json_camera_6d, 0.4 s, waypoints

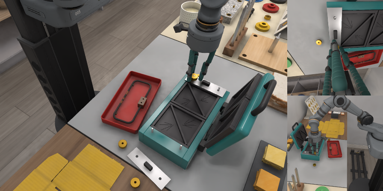R 181 -73 793, 0 64 77, 10 76 -64, 33. Base. Camera 647, 1 -64 -77
{"arm": {"position": [0.181, -0.073, 0.793], "rotation": [0.995, -0.079, 0.069, 0.104, 0.761, -0.640], "gripper": 0.033}, "base": [0.000, 0.000, 0.000]}

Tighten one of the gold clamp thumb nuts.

{"arm": {"position": [0.181, -0.073, 0.793], "rotation": [0.541, -0.645, 0.540, 0.841, 0.417, -0.344], "gripper": 0.033}, "base": [0.000, 0.000, 0.000]}
